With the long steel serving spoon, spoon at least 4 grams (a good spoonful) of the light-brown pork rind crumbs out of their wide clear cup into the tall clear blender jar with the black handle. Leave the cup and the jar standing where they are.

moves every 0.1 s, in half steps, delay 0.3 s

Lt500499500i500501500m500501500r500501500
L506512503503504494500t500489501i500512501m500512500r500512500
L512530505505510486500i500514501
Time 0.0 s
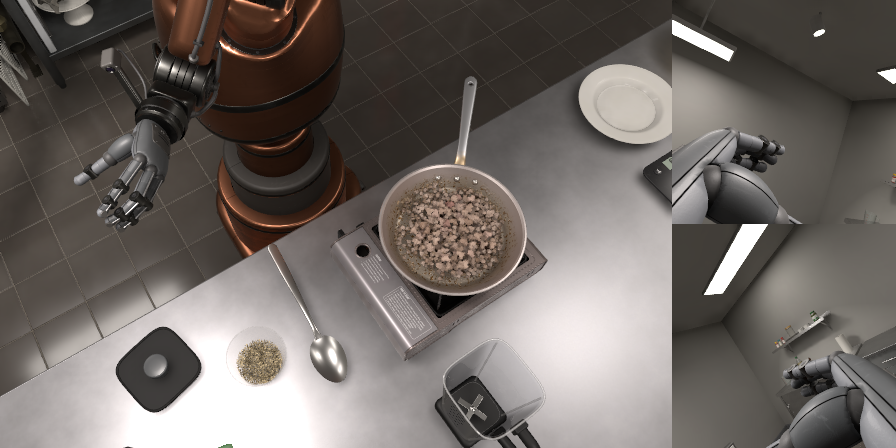C563 R317696421559496419421477444081t513490603i518589604m503590605r489590602e345647503 L426652336429513431440541569080t513510603i518411604m503411605r489410602e474601423

L519544506506516479500t500486501i500513501m500512500r500512500
R502498500 L521554508507520475500t500488500i500511500m500512500r500512500
L523562508509522471500t500488500i500511500m500512500r500512500
L523564508511522471500t500489500i500510500m500512500r500512500
L523562508509520471500t500489500i500512500m500512500r500512500
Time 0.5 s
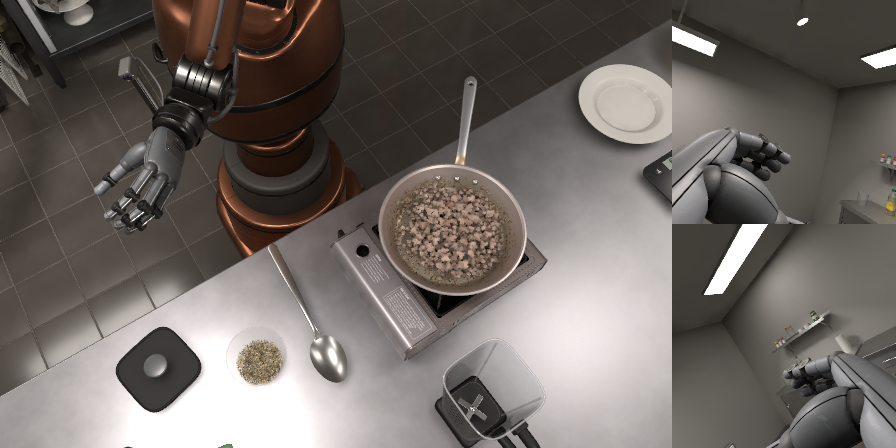C563 R317696421559496419421477444081t513490603i518589604m503590605r489590602e345648503 L429660337426524438451545575060t513497605i518426606m503424605r489423602e475601422

L523562508509522471500t500490500i500506500m500507500r500507500
L523562508509522471500t500497500i500506500m500505500r500505500
L523562508509522471500t500497500m500503500r500503500
L521562508509522471500t500497499i500505499
L521564508511520469500t501487497i500508498m500504499
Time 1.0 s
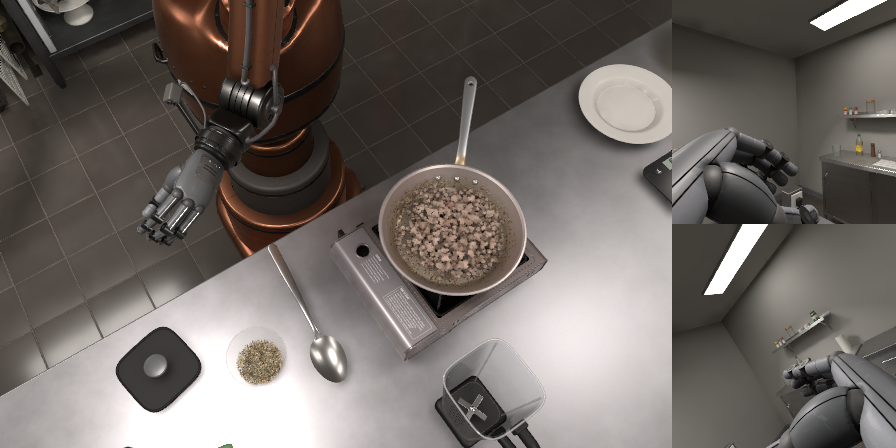C563 R317696421559496419421477444081t513490603i518589604m503590605r489590602e345647503 L435678340425549456481547586028t513481605i518441606m503440605r490440602e477604418

L519562508509522469500t500498500i500499500m500501500
L521562508509522471500
L521562508509522471500i500496501
L521562508509522471500
L519562508509520471500
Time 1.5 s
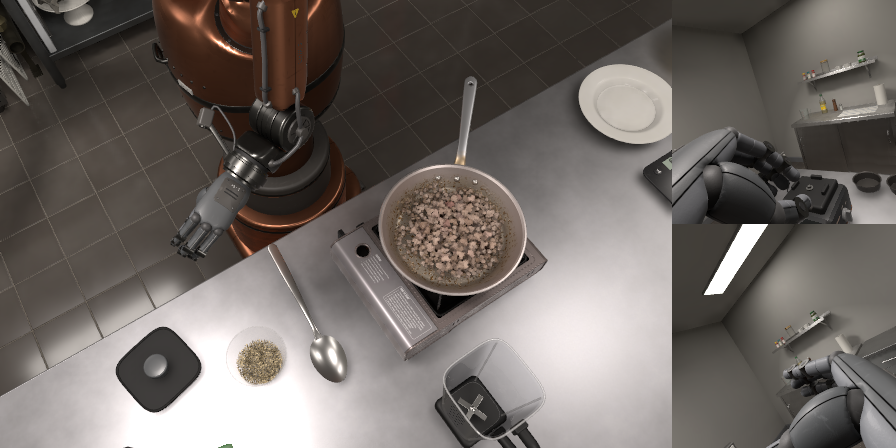C563 R317696420559496419421477444081t513490603i518589604m503590605r489590602e345647503 L441696343435572476511540591017t513474604i518446605m503444605r490443602e478607413

L519564508511520471500
L519564508511522471500
L519564510509522471500
L517564510509522471500
L517564508509522471500
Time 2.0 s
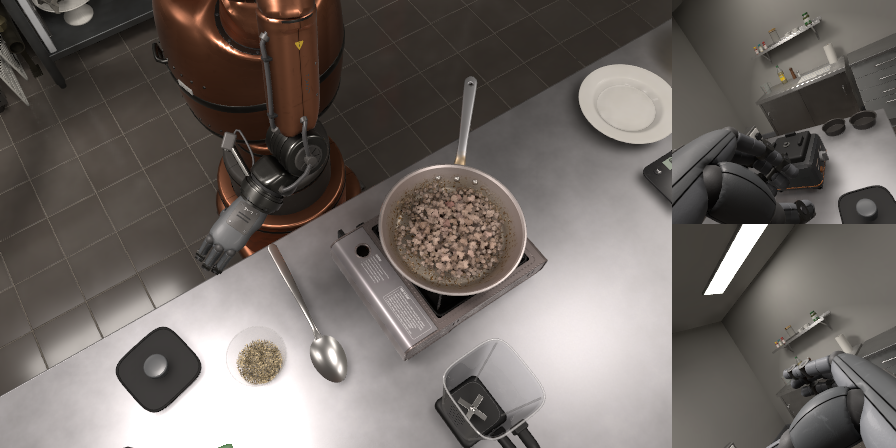C563 R317696421559496419421477444081t513490603i518589604m503590605r489590602e345647503 L447714346454589495539525589021t513478605i518444606m503444605r490443602e478613405

L519562508509520471500
L519562510509520471500
L517564510509522471500
L517566510509522471500
L519566510509522469500
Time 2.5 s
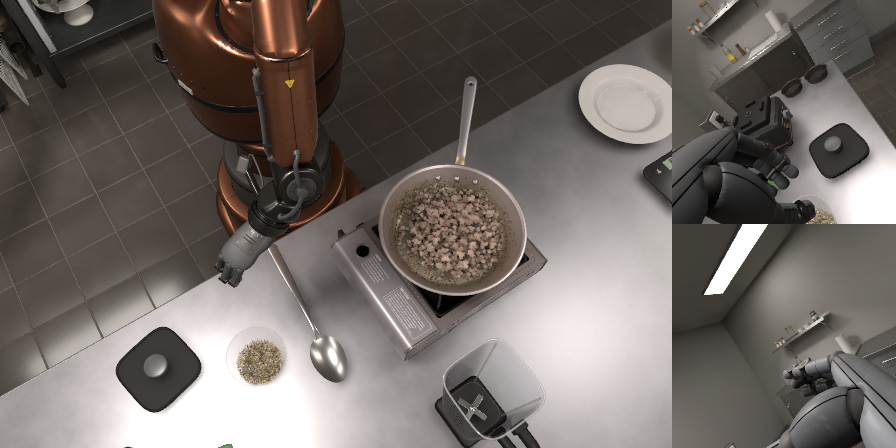C563 R317696420559496419421477444081t513490603i518589604m503590605r489590602e345647503 L452730348478597509558506581021t513478605i518444606m503444605r490443602e477620397

L517564510509520471500e481536470
L517566510509522471500
L519566510509522471500
L519566510509522469500
L517566512507520469500
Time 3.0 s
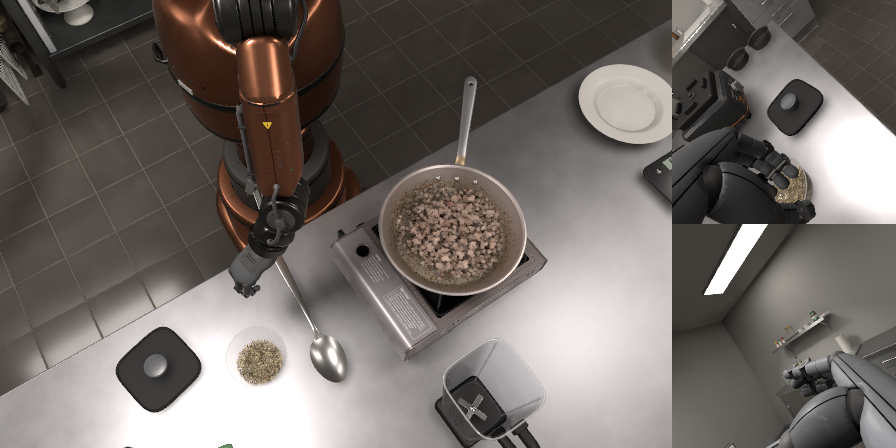C563 R317696420559496419421477444081t513490603i518589604m503590605r489590602e345647503 L458750352511597520572478566021t513478605i518444606m503444605r490443602e472629388

L515564512507520473500
L517562510509520475500
L515552508508518477500
L511542507506514481500
L507528507503508486500
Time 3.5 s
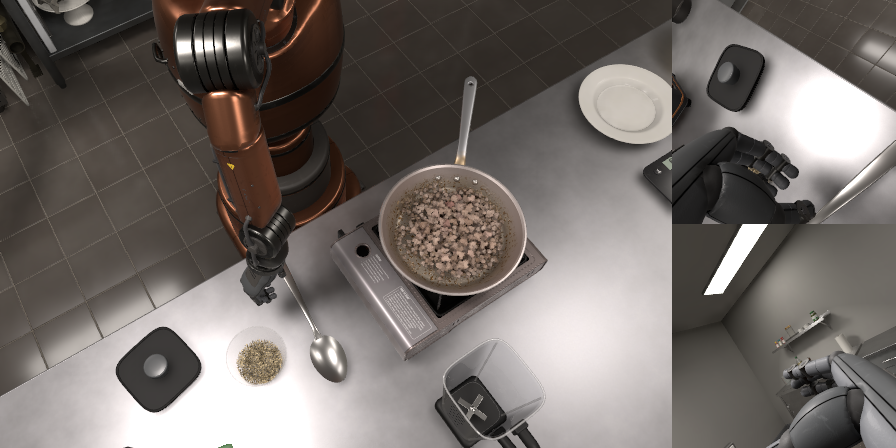C563 R317696420559496419421477444081t513490603i518589604m503590605r489590602e345647503 L464768355541589522575454548021t513478605i518444606m503444605r490443602e460642380

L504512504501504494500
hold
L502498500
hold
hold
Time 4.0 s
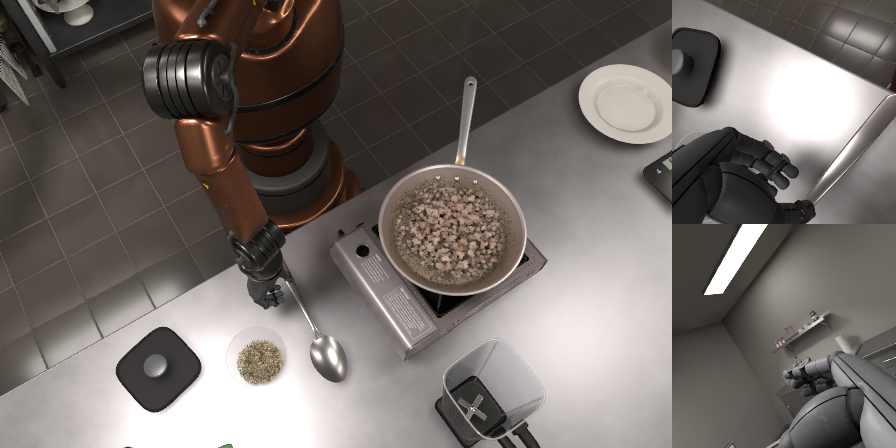C563 R317696420559496419421477444081t513490603i518589604m503590605r489590602e345647503 L467775356554582522572443539021t513478605i518444606m503444605r490443602e449652378

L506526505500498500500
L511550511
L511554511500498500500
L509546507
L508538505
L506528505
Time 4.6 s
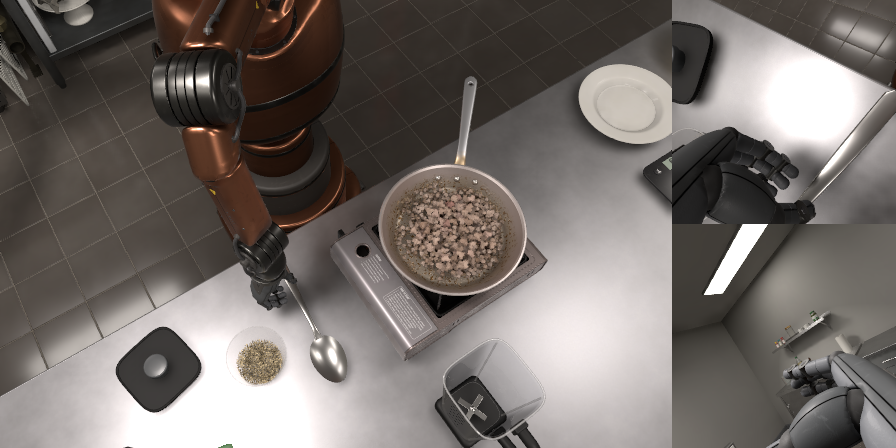C563 R317696421559496419421477444081t513490603i518589604m503590605r489590602e345647503 L468781357553582522572442540021t513478605i518444606m503444605r490443602e451656377

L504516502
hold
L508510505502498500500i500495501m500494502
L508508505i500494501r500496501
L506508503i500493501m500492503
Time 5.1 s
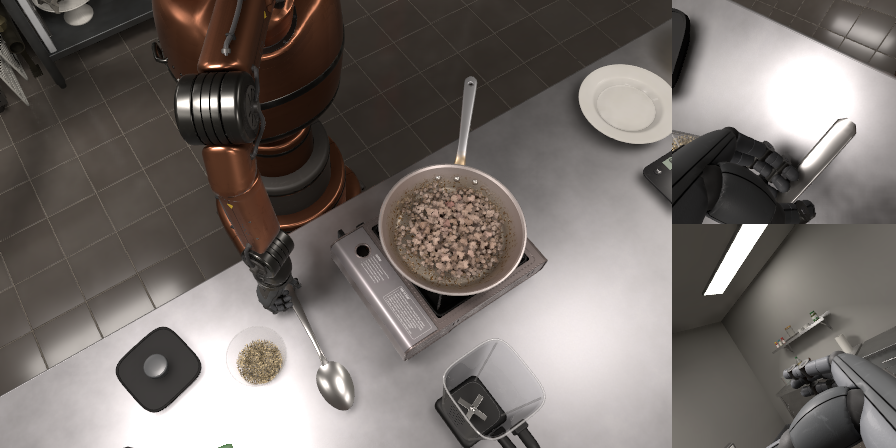C563 R317696421559496419421477444081t513490603i518589604m503590605r489590602e345647503 L469789358553582521572443540018t513478605i517447605m503448604r490445601e456663375

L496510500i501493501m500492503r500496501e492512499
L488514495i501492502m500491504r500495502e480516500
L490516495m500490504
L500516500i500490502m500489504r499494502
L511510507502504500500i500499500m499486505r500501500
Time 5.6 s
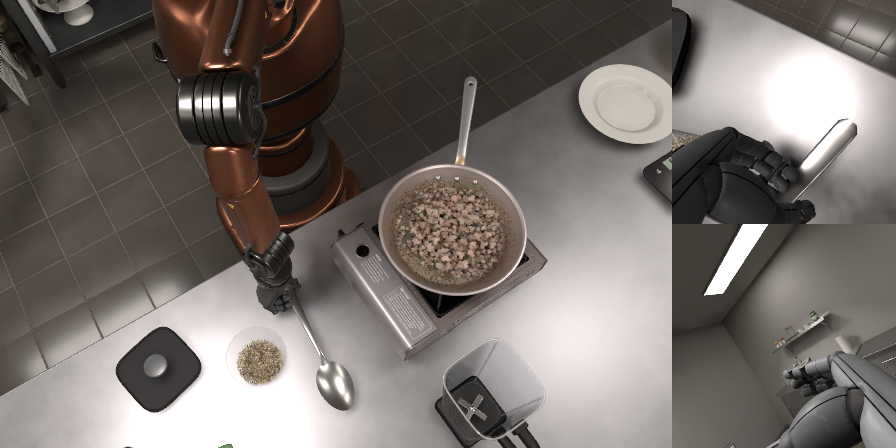C563 R317696421559496419421477444081t513490603i518589604m503590605r489590602e345648503 L469789358553582522571443541018t513478605i517447604m504448603r490445601e456663375

L521508512502508500500i500503499m499483506r500502499
L529508515502510500500i500505500m499481507
L529508515502512500500i500503500m500480507r500501499
L529510515502512498500m500478507
L527510515502510498500m500477507
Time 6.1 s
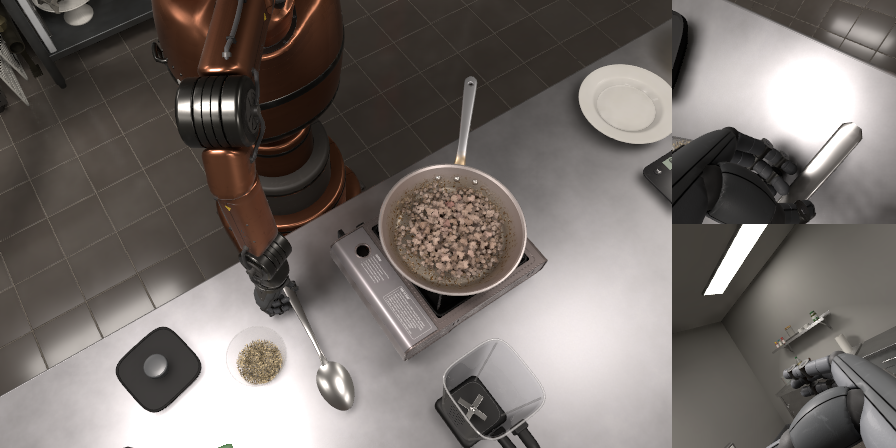C563 R317696421559496419421477444081t513490603i518589604m503590605r489590602e345647503 L468790357553582520573443539020t513478605i518440606m503451602r489442603e456665374

L523510514502508500500m500476507
L519510510i500501499m500475507
L516512500504502500500m500474507
L516512485i499503499m500473507
L519512472m500472507
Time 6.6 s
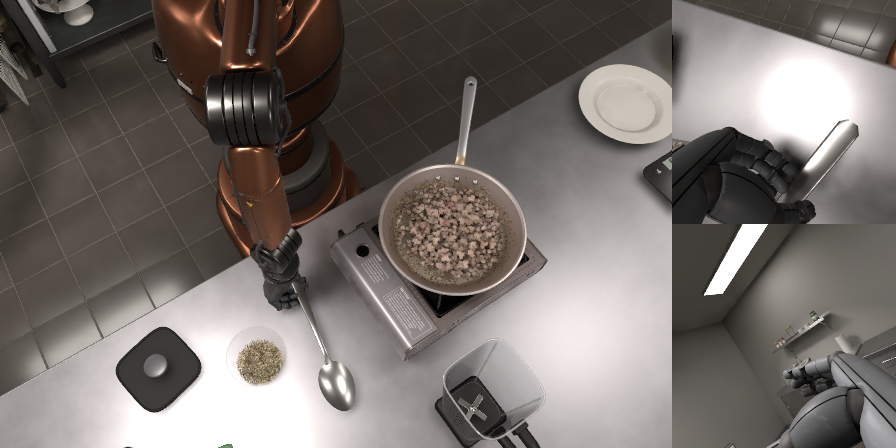C563 R317696421559496419421477444081t513490603i518589604m503590605r489590602e345647503 L473790359555582514576444532020t513478605i518442606m503449602r490443602e466663374

L520512462504498498500m499472507
L524512460m499472506
L522506464502500498500i500499500m499493501
L521506474m499494501
L516506482m498496501
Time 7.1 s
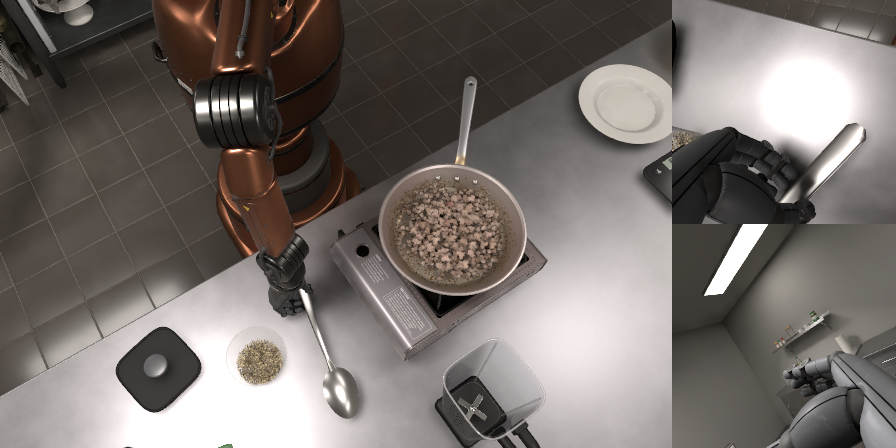C563 R317696421559496419421477444081t513490603i518589604m503590605r489590602e345647503 L476790354555582515577443531025t513478605i517444605m504436608r490443602e460666374

Lm498497501
Lm498498501
Lm499498501
Lm499499500
hold
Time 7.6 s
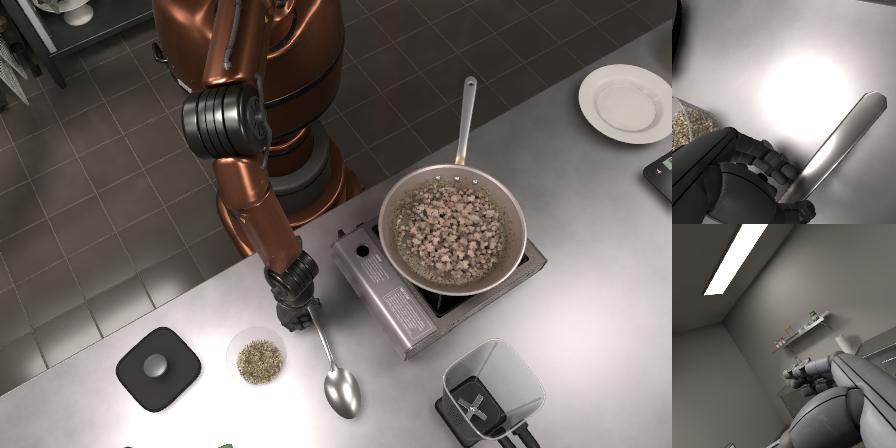C563 R317696421559496419421477444081t513490603i518589604m503590605r489590602e345647503 L479791348555582515577443530024t513478605i517443605m504438607r490443602e457670374

L505502494m500499500
L505502490m500499500
L506500484500498498500m501500500
L508498483500496498500
L508498485m500501500
L507498489498498500500
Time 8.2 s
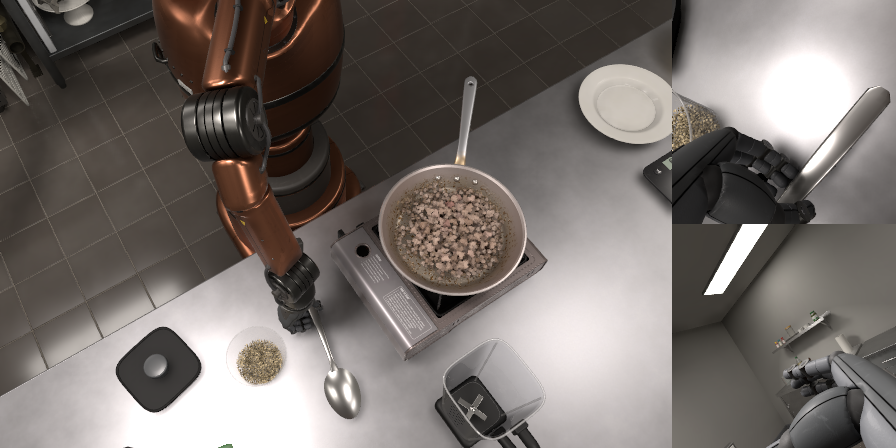C563 R317696421559496419421477444081t513490603i518589604m503590605r489590602e345647503 L480791347555582516576443530023t513478605i517443605m503441606r490443602e456671374

L505500494m500502499
hold
hold
Lm500501500
Lt500495500i501504500m500505500r500504500
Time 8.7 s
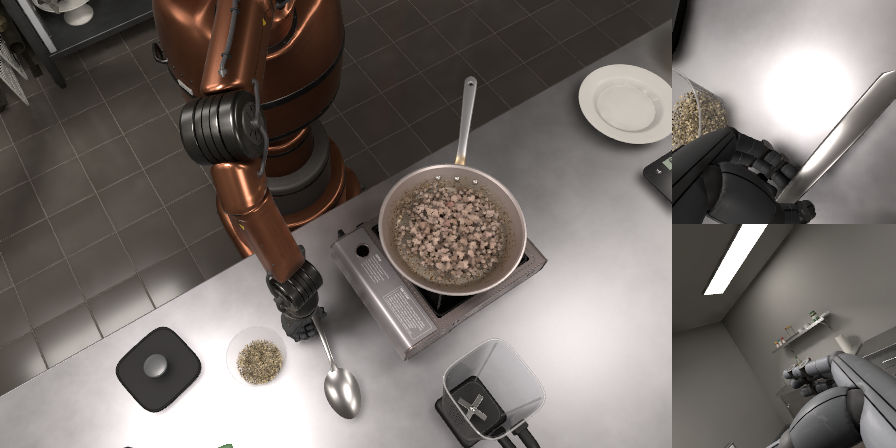C563 R317696420559496419421477444081t513490603i518589604m503590605r489590602e345647503 L482791344556581516575442532023t513478605i517443605m503442606r490443602e456673374

hold
Lt500495500m500505500r500504500
Lt500495500i500504500m500505500r500504500
Lt500495500m500505500r500504500
Lt500497500i500504500m500505500r500504500
Lt500501500i500504501m500505500r500504500
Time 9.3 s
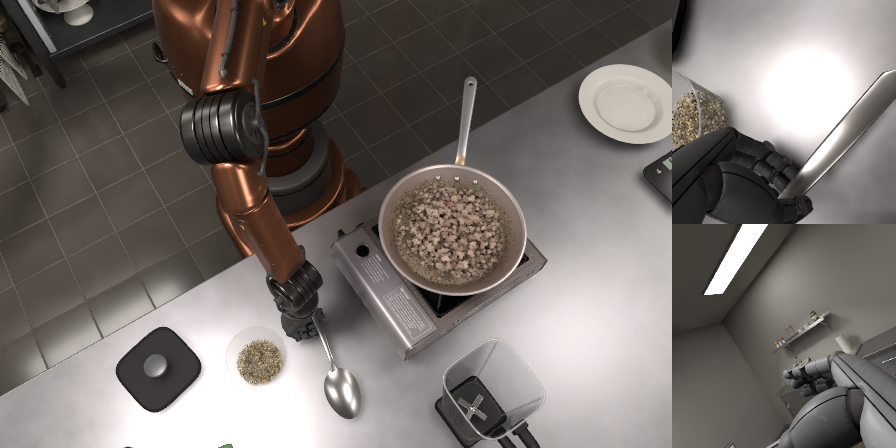C563 R317696420559496419421477444081t513490603i518589604m503590605r489590602e345647503 L482791344556581516575442532013t513473605i518447605m503448605r490447602e456673374

Li500504501m500505500r500505500
Li500505500m500505500r500505500
Lt500497499m500501499r500508500
Lt501491498i499504498m500501499
Lt501489497
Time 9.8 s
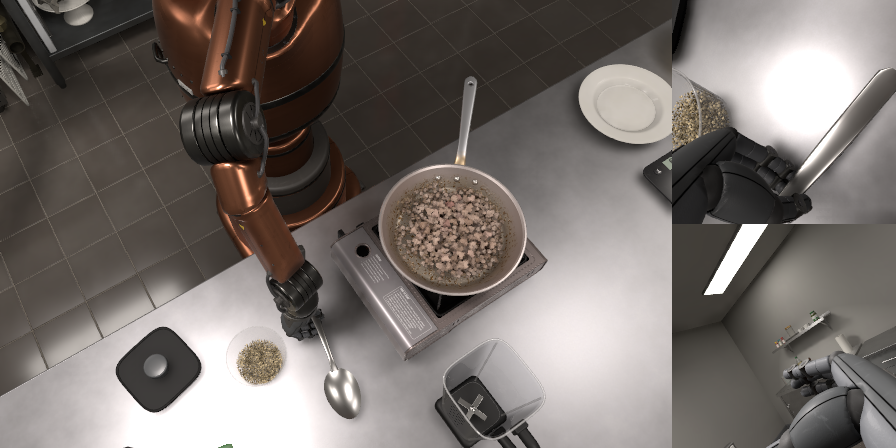C563 R317696420559496419421477444081t513490603i518589604m503590605r489590602e345647503 L482791344556581516575442532006t513473605i518452606m503455606r489453602e456673374

Li499503499
Lt500494498i500503499m500502499r501503499
hold
Li500504498
hold
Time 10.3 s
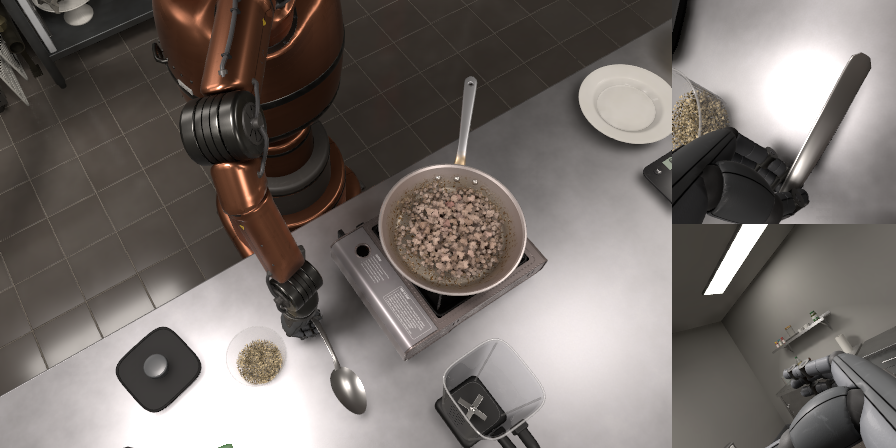C563 R317696420559496419421477444081t513490603i518589604m503590605r489590602e345647503 L482791344556581516575442532000t513468604i517455605m503456605r489458603e456673374

Li500503499
hold
hold
Lt500487495i499508496m500504498r500504498
Lt502476488i499514493m501507496r501505497
Lt503469482i499518490m501509495r501506497
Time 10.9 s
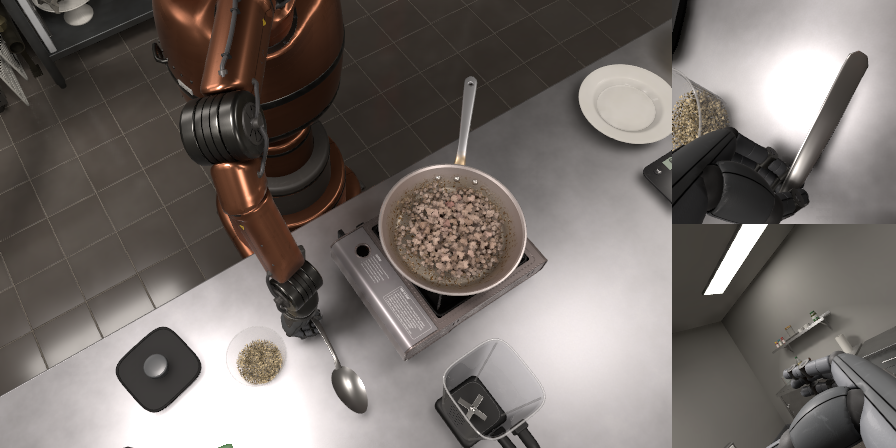C563 R317696420559496419421477444081t513490603i518589604m503590605r489590602e345647503 L482791344556581516575442532000t513468604i518456605m503457605r490458603e456673374

Lt503471483r501506497
Lt505477486i501515492r500500499
Lr500501500
L500498502t504482490i500511494m501505497
L498496502t502494497i500504498m500502499r500501500
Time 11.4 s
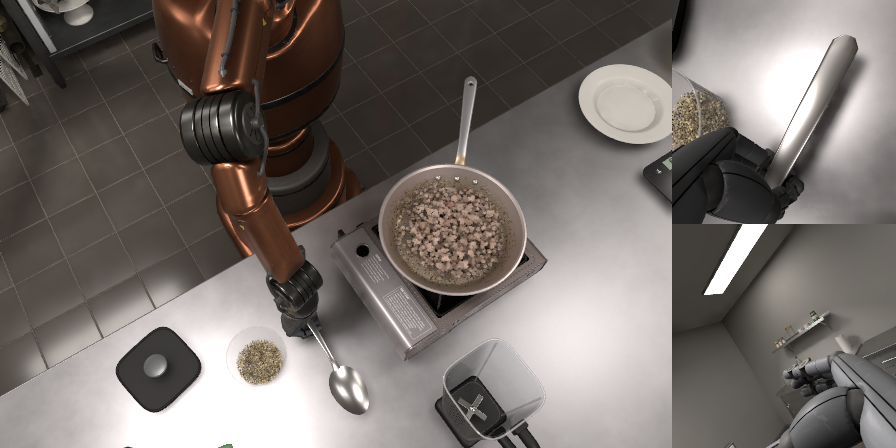C563 R317696420559496419421477444081t513490603i518589604m503590605r489590602e345647503 L482791344556581516575442532000t512459601i517460603m503459603r490465600e456673374

L496496502500502502500t501501500i500499500m500499500r500499500
L496496502t501503500i500498500m500498500r500496500
Lt500505500i500497499m500495500
L500498500t501514503i500488501m500485502r499483502
Lt501516503i500488501m500486501r499480502
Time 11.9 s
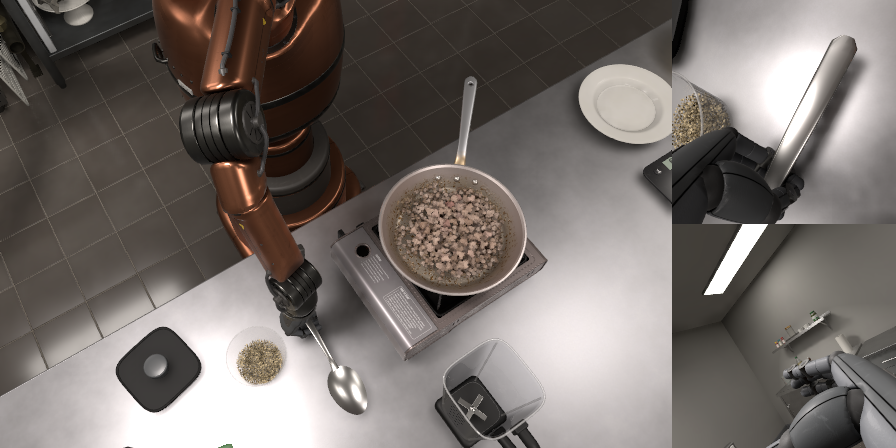C563 R317696420559496419421477444081t513490603i518589604m503590605r489590602e345647503 L481791344555582516576443532000t511460601i517457604m503458604r490464600e456672374

Lt501514503i500489501m500489501
Lr500491500
Lt500505501
hold
hold
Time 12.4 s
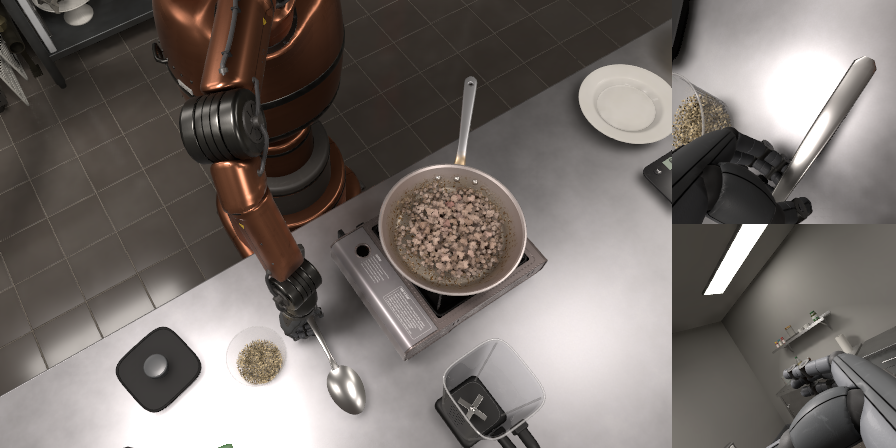C563 R317696420559496419421477444081t513490603i518589604m503590605r489590602e345647503 L481790344555582516576443532021t512476604i517443605m503443605r489443602e456672374

L500502500500494502500
L496506498500490504500
L492504497497486506500
L488500497497486508500
L490496499497488506500e516490500
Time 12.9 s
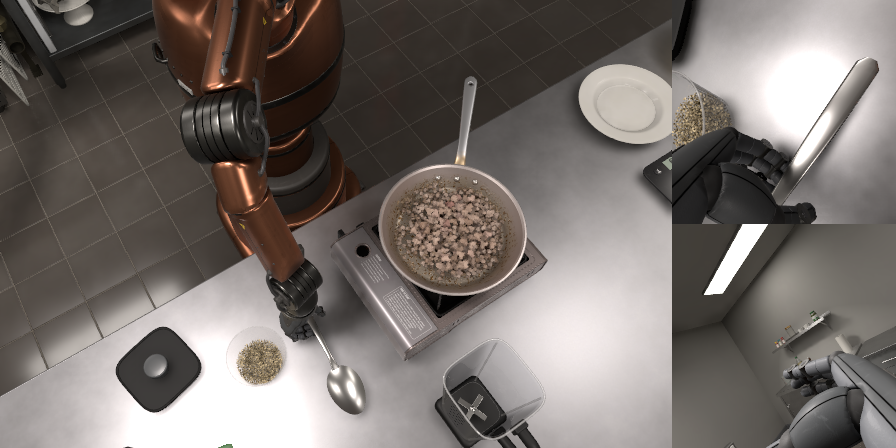C563 R317696420559496419421477444081t513490603i518589604m503590605r489590602e345647503 L481791344554582517575444534025t512480604i517442605m503442605r489441602e456672374

L494494499498492504500e514490499
L498496500
hold
hold
L500498500t501495500i500503500m500504500r500504500
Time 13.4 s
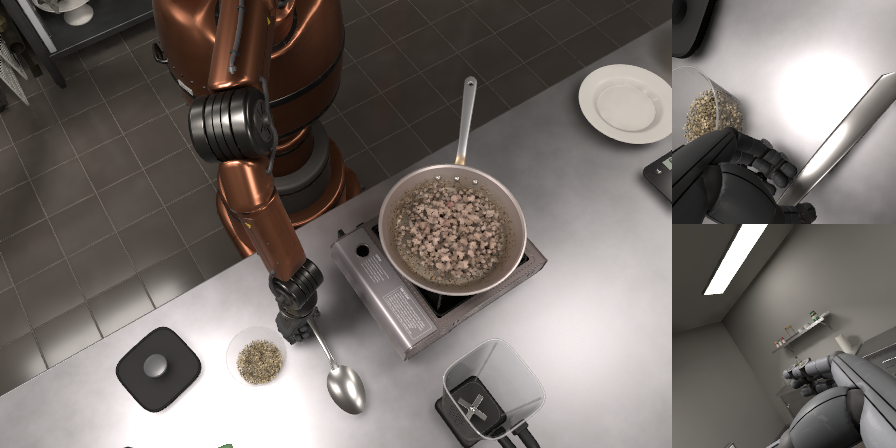C563 R317696420559496419421477444081t513490603i518589604m503590605r489590602e345648503 L478791343548585520574448542025t512480604i517442605m503442605r489441602e459671374

L498498500
L498498500500500502500t500495500i500503500m500505500r500504500
Lt500496500i500503500m500505500r500504500
Lt500496500i500503500m500505500r500504500
Lt500496500i500503500m500505500r500504500
Lt500496500i500503500m500505500r500504500
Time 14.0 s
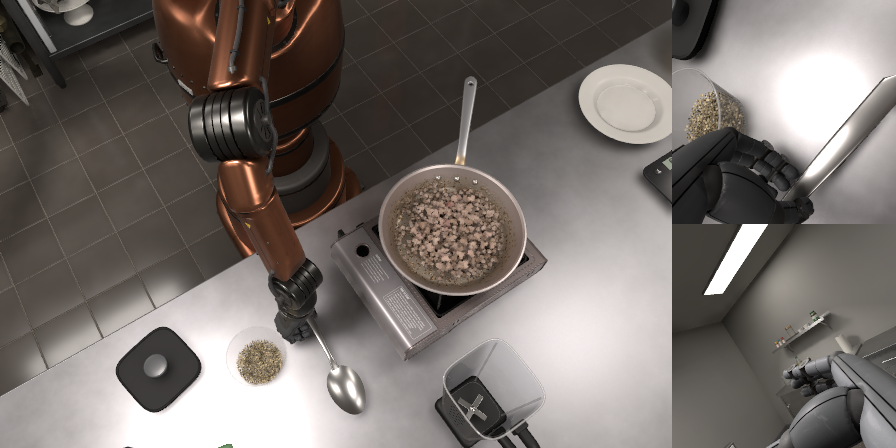C563 R317696420559496419421477444081t513490603i518589604m503590605r489590602e345647503 L478790343547586520575449542017t513475604i517445605m503446605r489445602e459671374

Lt500501500i500503500m500505500r500504500
Li500503501m500500499r500504500
Li500504501m500499500r500504500
Li500505500r500504500
Li500507499r500505500
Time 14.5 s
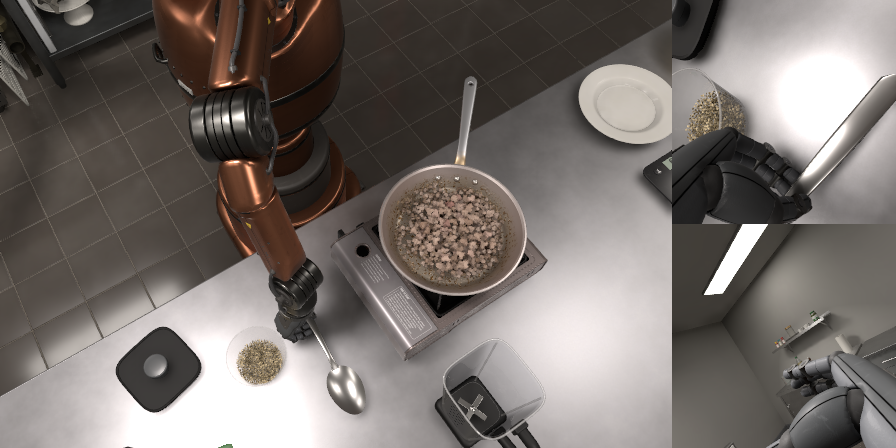C563 R317696420559496419421477444081t513490603i518589604m503590605r489590602e345647503 L478790343547586520575449542009t513473605i517449605m503453606r489451602e459671374

Lt500495499i500503499m500501499r500501500
Lt501484495i500508497m500505498r501502499
Lt503472488i499513493m501508496r501504498
Lt504467483i499519490m501509496
Lr501505498
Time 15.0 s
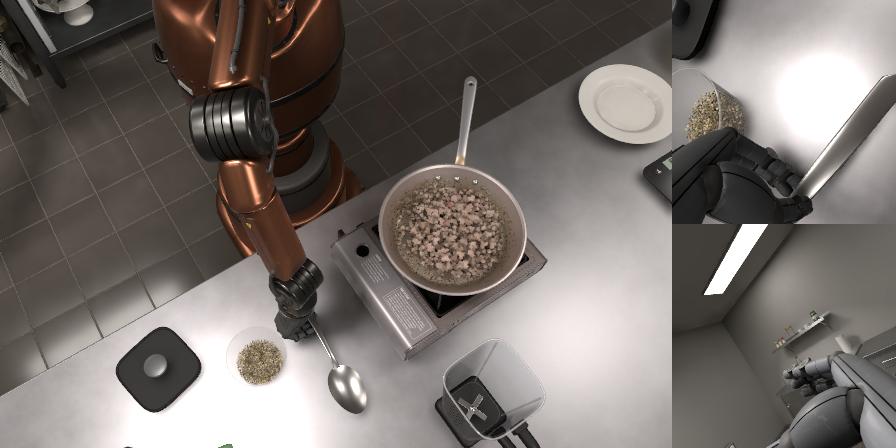C563 R317696420559496419421477444081t513490603i518589604m503590605r489590602e345647503 L478790343547586520575449542007t513473604i517455605m503452605r489456602e459671374

Lt503478489i501515492m500505497r501503499
Lt501493497i500505498m500502499r500501500
Lt500502500i499499500m500498500r500499500
Lt499503500i499496500m500496500r500496500
Lt500505500i499495500m500494500r500496500
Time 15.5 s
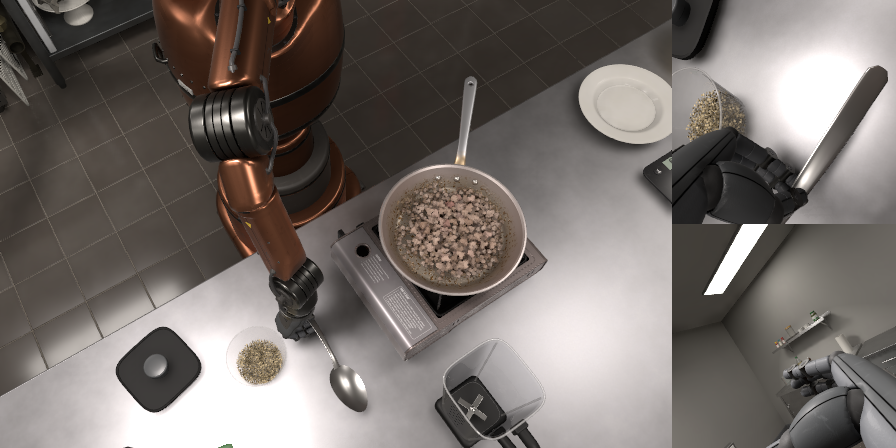C563 R317696421559496419421477444081t513490603i518589604m503590605r489590602e345647503 L478790343548586520574448542000t513467603i517456604m504456603r490457602e459671374

Lt500508501i500490500m500492501r500492500
Lt500508501i501490500m499493501r500491500
Lt500504501i502494501m499495501
hold
hold
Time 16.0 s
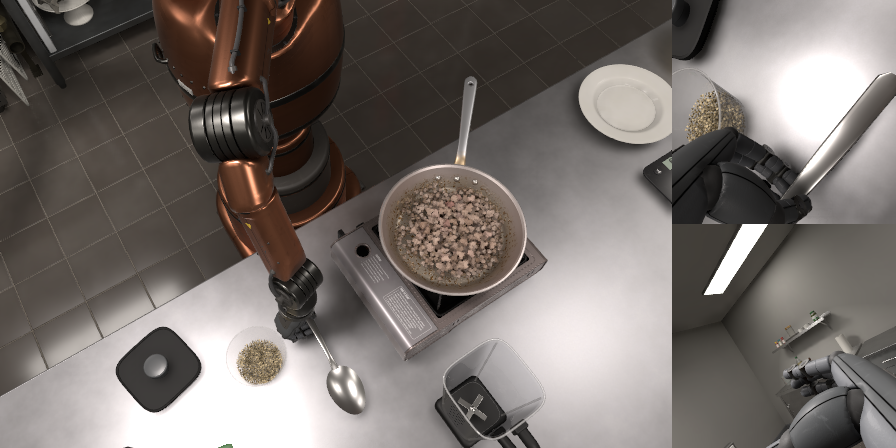C563 R317696420559496419421477444081t513490603i518589604m503590605r489590602e345647503 L478790343547586520575449542014t513475604i516448605m504448604r490450602e459671374

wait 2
L504500500500502496500t500495500i500506500m500504501r500504500
L504502500501502492500
Li500506500m500505500
Lt499496500i500506500m500506500r500504500
Lt500496500i500506500m500506500r499504500
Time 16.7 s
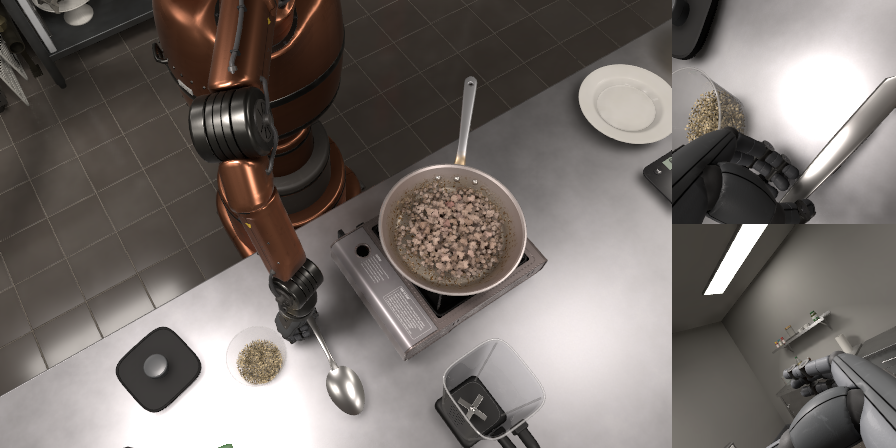C563 R317696420559496419421477444081t513490603i518589604m503590605r489590602e345647503 L478790343548585520574448542019t513477604i517445606m503445605r490445602e458671374

Lt500501500i500507500m500505500r499504500
Li500501499m500506500r500504500
Lt500494498i500504498m500501499r500508500
Lt501489497i500504498m500501498
Lt500491498i500505499
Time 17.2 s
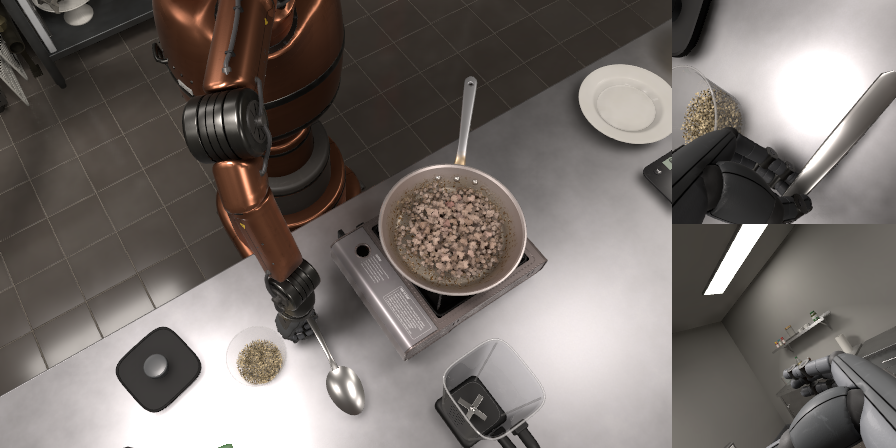C563 R318696420559496419421477444081t513490603i518589604m503590605r489590602e345647503 L478791343551584520573446542007t513473605i518453606m503454606r489452602e457672374

Lt501490497i499506498
Lt502481492i499512494m501504498r501505498
Lt504470484i498518490m501507496r502506497
Lt504469483i498518490m501507496r502506497
Li497518490
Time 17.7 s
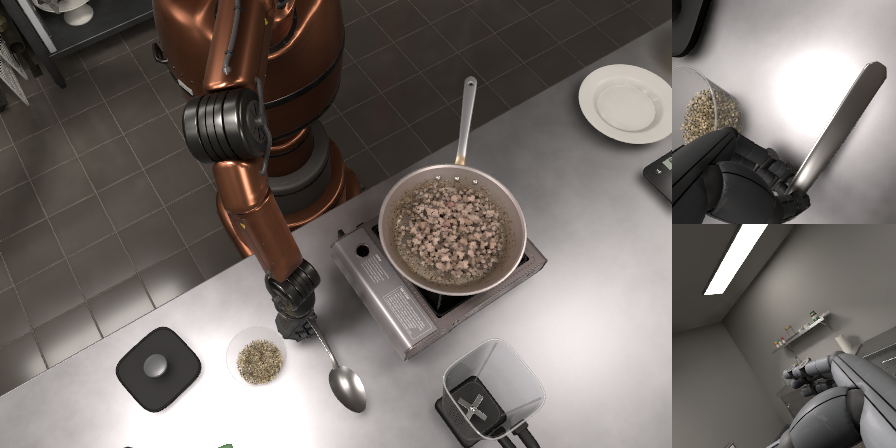C563 R317696421559496419421477444081t513490603i518589604m503590605r489590602e345647503 L479791343551584520573446542001t513470604i518457605m503456604r489458603e457672374

hold
Lt503471484i498519490m500507497
L502496500502500498500
L506478503505500494500
L508460505505500490500
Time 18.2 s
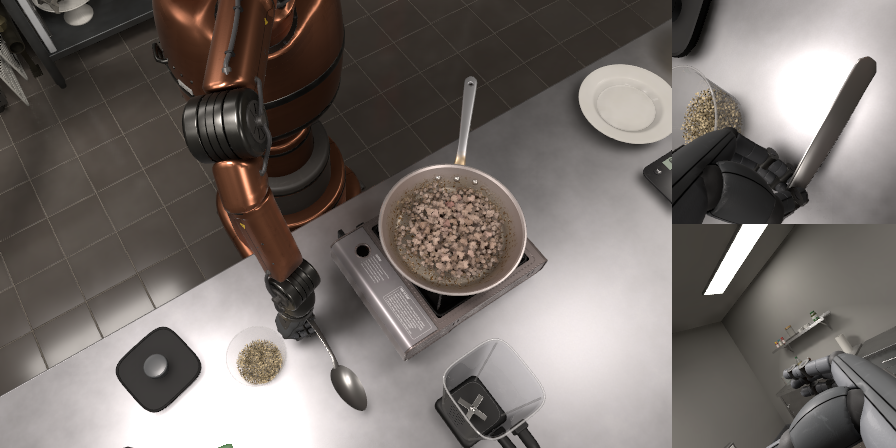C563 R317696421559496419421477444081t513490603i518589604m503590605r489590602e345647503 L479791343551584520573446541000t514467603i518457605m504457603r490459602e457672374

L508450505510500483500
L508450503514500477500
L504456502517500474500
L500460502519500472500
L493462505519506472500
